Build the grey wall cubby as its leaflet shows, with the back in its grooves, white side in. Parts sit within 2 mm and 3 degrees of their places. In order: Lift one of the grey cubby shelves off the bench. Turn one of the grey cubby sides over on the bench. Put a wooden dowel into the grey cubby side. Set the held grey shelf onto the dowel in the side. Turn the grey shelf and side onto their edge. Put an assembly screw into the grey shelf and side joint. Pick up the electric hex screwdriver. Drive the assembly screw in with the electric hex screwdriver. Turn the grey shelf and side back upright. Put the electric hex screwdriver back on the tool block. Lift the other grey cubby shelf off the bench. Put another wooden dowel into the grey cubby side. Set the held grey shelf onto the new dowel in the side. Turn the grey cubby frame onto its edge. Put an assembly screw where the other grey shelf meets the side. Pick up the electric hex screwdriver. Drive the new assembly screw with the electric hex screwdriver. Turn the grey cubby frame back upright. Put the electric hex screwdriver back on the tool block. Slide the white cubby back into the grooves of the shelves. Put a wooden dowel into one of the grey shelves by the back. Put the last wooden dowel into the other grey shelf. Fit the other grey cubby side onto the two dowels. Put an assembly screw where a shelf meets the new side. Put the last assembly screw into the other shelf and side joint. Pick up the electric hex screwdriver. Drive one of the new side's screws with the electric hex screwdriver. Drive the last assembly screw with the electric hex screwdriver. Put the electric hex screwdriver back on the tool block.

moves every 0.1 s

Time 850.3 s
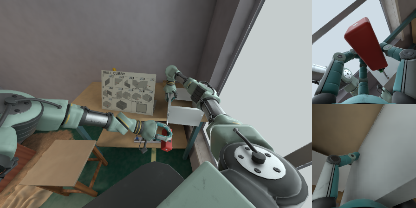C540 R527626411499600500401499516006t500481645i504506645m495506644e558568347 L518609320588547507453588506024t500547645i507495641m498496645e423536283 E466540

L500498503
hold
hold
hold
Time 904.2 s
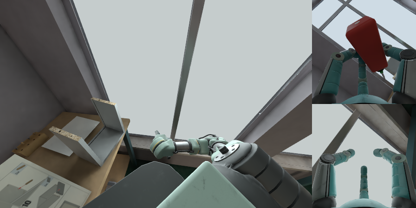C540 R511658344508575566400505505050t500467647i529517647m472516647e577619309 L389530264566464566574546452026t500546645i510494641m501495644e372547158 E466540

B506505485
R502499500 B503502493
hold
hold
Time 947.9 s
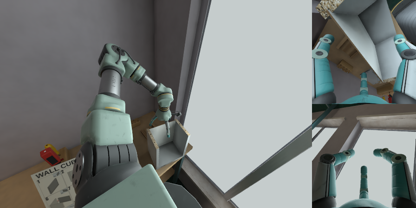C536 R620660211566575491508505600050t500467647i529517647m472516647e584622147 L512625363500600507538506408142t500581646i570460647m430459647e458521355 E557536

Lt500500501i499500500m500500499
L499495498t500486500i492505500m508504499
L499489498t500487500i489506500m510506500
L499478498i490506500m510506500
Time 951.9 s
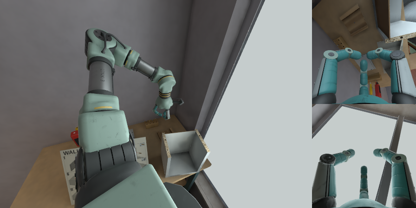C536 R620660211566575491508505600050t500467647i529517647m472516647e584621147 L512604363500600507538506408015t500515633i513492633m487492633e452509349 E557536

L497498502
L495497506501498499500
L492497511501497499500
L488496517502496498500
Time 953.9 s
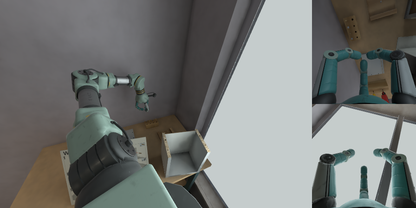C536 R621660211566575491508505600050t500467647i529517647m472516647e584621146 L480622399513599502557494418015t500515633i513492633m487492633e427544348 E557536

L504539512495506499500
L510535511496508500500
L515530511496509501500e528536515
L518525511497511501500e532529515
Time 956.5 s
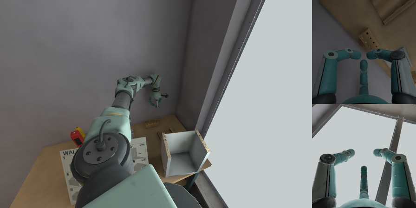C536 R620660211566575491508505600050t500467647i529517647m472516647e584621146 L501629421500600500519500402015t500515633i513492633m487492633e464556362 E557536

R499528498e501527501 L500528498e504529500
R500534499e501530501 L499533498e504534500
R500534498e501531501 L499533498e504533500
R500533499e500531501 L499531498e504533500
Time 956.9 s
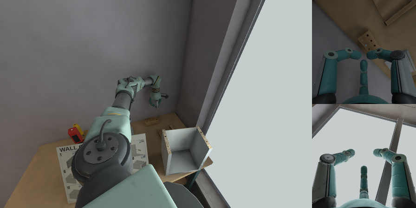C536 R620661211566575491508505600050t500467647i529517647m472516647e584621146 L501630421500600500519500402015t500515633i513492633m487492633e465557362 E557536

R500529499e500530501 L500528499e503530500
R499528499e500529501 L500526498e503530500
R499527499e501528501 L500525498e503529500
R499526499e501529501 L500525498e503529500
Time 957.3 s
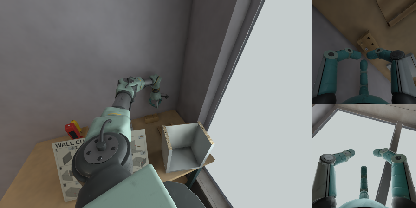C536 R620662211566575491508505600050t500467647i529517647m472516647e584621146 L501631421500600500519500402015t500515633i513492633m487492633e465557362 E557536

R500527499e501530501 L499527499e503530500
R500528499e501530501 L499527499e503530500
R500527499e501530501 L499526499e503530500
R500523499e501530502 L500521498e502527500
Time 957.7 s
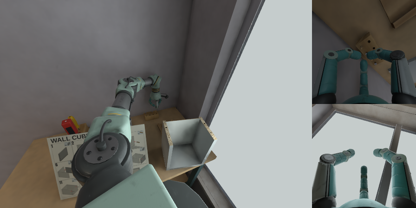C536 R620661211566575491508505600050t500467647i529517647m472516647e584621146 L501630421500600500519500402015t500515633i513492633m487492633e465557362 E557536

R500515499e501523502 L500514498e502520500
hold
hold
hold
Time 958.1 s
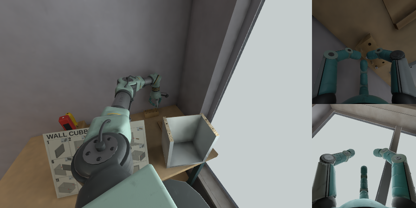C536 R620659211566575491508505600050t500467647i529517647m472516647e584621146 L501628421500600500519500402015t500515633i513492633m487492633e464556362 E557536

hold
L499504501
L498510503
L497516505
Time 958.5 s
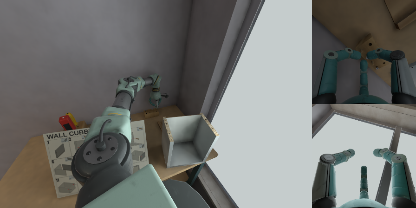C536 R620660211566575491508505600050t500467647i529517647m472516647e584621146 L501630422500600500519500402015t500515633i513492633m487492633e465556362 E557536

L496520505501501500500
L497519504
L498518501
L499514500
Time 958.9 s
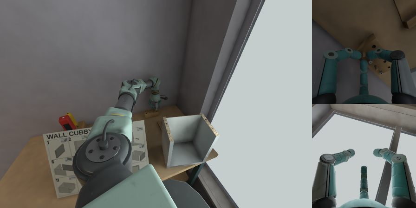C536 R620660211566575491508505600050t500467647i529517647m472516647e584621146 L500636423500600500518500402015t500515633i513492633m487492633e468560362 E557536

L500510499
L500506499
hold
L500500498
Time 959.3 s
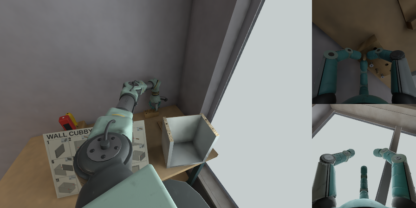C536 R620660211566575491508505600050t500467647i529517647m472516647e584621146 L500639423500600500518500402015t500515633i513492633m487492633e469562362 E557536

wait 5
L500497497
hold
hold
L499498498
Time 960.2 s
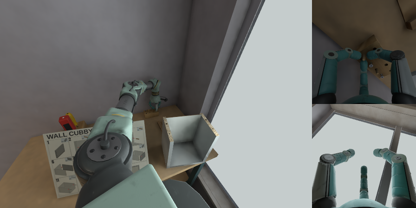C536 R620660211566575491508505600050t500467647i529517647m472516647e584621146 L500639423500600500518500402015t500515633i513492633m487492633e469561362 E557536

hold
hold
Lt500495500i496503500m505503500
hold
Lt500495500i496503500
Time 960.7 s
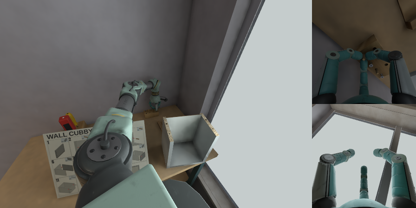C536 R620660211566575491508505600050t500467647i529517647m472516647e584621146 L500639423500600500518500402007t500511633i511494633m491494633e469561362 E557536

Lt500495500i495502500m505503499
Lt500500499i499500500m501501499
Lt500498497i495502496m505503496
Lt500495495i492505492m509505492
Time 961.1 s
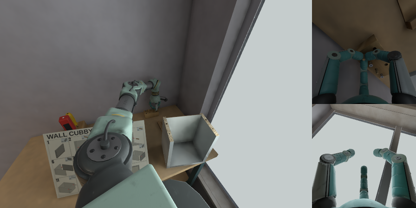C536 R620660211566575491508505600050t500467647i529517647m472516647e584621146 L500639423500600500518500402004t500510632i509495632m492495633e469561362 E557536

Lt500492495i489506491m511506491
Lt500493496i490506493
Lm509506493
hold
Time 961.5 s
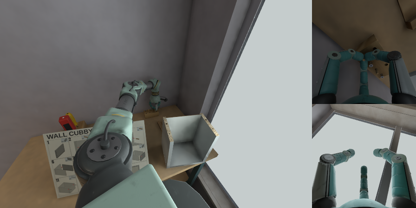C536 R620660211566575491508505600050t500467647i529517647m472516647e584621146 L500639423500600500518500402003t500509631i509495632m493495632e469561362 E557536

hold
L500497498
L500495498
L500490498
L500485498
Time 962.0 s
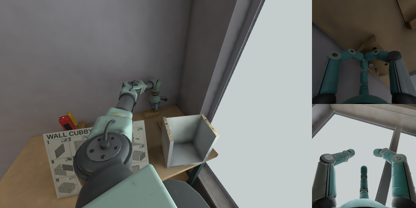C536 R620660211566575491508505600050t500467647i529517647m472516647e584621146 L500638423500600500518500402003t500509632i509495632m492496632e468561362 E557536

L500477498
L502469496
L509459491501502500500
L517453484501503500500
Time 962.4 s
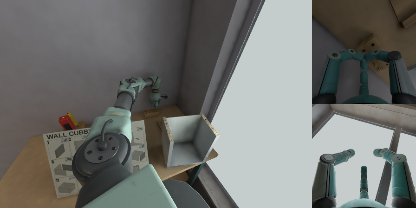C536 R620660211566575491508505600050t500467647i529517647m472516647e584621146 L501631423500600501518501402003t500509632i509495632m492496632e466557362 E557536

L528449475503505500500
L536448467503507500500
L542447461504508500500
L543447457504508500500
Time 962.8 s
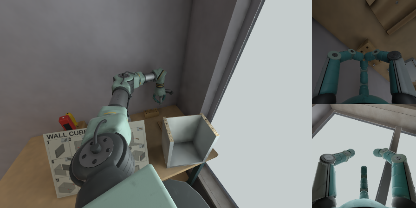C536 R620660211566575491508505600050t500467647i529517647m472516647e584621146 L510616415500600504512504401003t500509632i508495632m492496632e461550361 E557536

L545447454504508500500
L545447452504508500500
L545448449503509500500
L545449447503509499500
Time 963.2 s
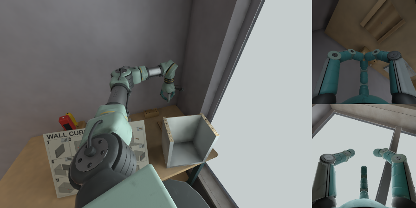C536 R620660211566575491508505600050t500467647i529517647m472516647e584621146 L524600401501600508504508400003t500509632i508495632m492496632e462544361 E557536

L544451444502510499500
L544453442502510499500
L543455439500511500500
L544458437499511500500
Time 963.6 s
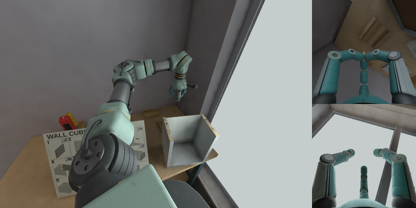C536 R620660211566575491508505600050t500467647i529517647m472516647e584621147 L536588387503599510495510401003t500509632i508495632m492496632e468537361 E557536

L543462435498512500500
L543467433498512501500
L542473431497512501500i491507493m510505494
L541480429496512502500
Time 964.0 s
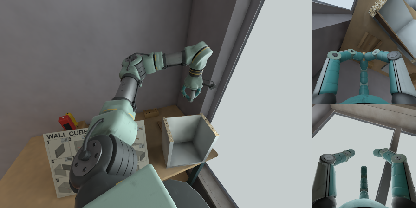C536 R620660211566575491508505600050t500467647i529517647m472516647e584622147 L550576366503600508481509402003t500509632i509495632m492496632e479530360 E557536

L538491430494512502500
L534502434494511503500
L525514447494509503500
L517523461495506503500
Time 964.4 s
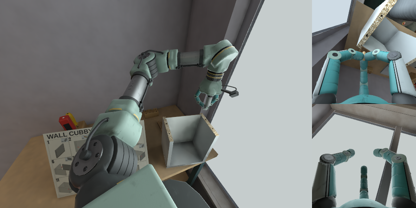C536 R620660211566575491508505600050t500467647i529517647m472516647e584622147 L560575348501600503471504404003t500510632i509496632m493496632e492528358 E557536

L509524477497504501500
L504520488
L501512495
R499498499
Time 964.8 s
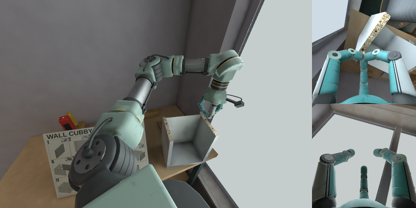C536 R620660211566575491508505600050t500467647i529517647m472516647e584622147 L564582340500600500466500406003t500510632i509496632m493495632e496532358 E557536

L499502499
hold
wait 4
L499499500
L498499501
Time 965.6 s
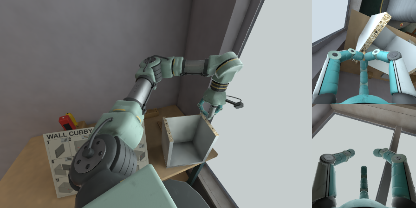C536 R620660211566575491508505600050t500467647i529517647m472516647e584621147 L564583340500600500466500406003t500510632i509496632m493495632e496532358 E557536

hold
hold
hold
hold
L500500499
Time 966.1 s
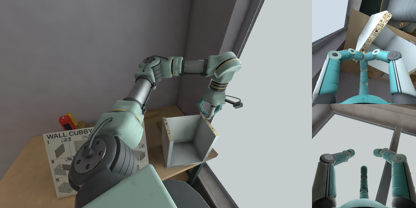C536 R620660211566575491508505600050t500467647i529517647m472516647e584621147 L563583340500600500466500406003t500510632i509496632m493495632e496532358 E557536

L501502500
L501504500
L501505501500500501500
hold
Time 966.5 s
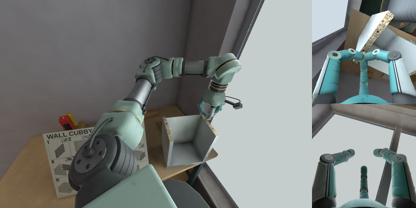C536 R620660211566575491508505600050t500467647i529517647m472516647e584621147 L564584341500600500466500406003t500510632i509496632m493495632e496533358 E557536

hold
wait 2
L499499499
L499500499501500499500
L500501499i490505492m508506493
